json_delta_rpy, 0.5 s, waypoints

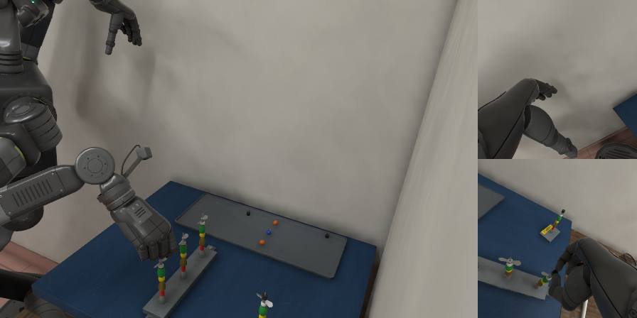R 190 -585 152, 16 7 -99, 41 -91 0, 0, tips 18 35 107, 19 55 108, 7 44 66, -10 41 59, -22 40 54. L 298 -96 469, 1 10 -99, -85 -52 -6, 96, tips 15 12 123, 21 -106 124, 4 -106 125, -13 -107 122, -28 -104 102. Base. Camera -30 -1172 693, 50 74 -45, 84 -54 6

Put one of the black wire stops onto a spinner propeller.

{"right": {"position": {"x": -0.6, "y": -2.8, "z": -1.7}, "rotation": {"roll": 8.2, "pitch": 3.2, "yaw": 0.2}, "thumb": {"thumb_x": 0.5, "thumb_y": 3.2, "thumb_z": -1.7}, "index": {"index_x": 0.7, "index_y": -3.9, "index_z": -2.0}, "middle": {"middle_x": 0.0, "middle_y": 0.1, "middle_z": 0.0}, "ring": {"ring_x": -0.2, "ring_y": 0.2, "ring_z": -0.2}, "little": {"little_x": 0.5, "little_y": 0.0, "little_z": 0.0}}, "left": {"position": {"x": 0.2, "y": -0.1, "z": -0.1}, "rotation": {"roll": 0.0, "pitch": 0.1, "yaw": 0.0}}, "base": {"forward": 0.1, "left": 0.0, "turn_left": 0.0}}
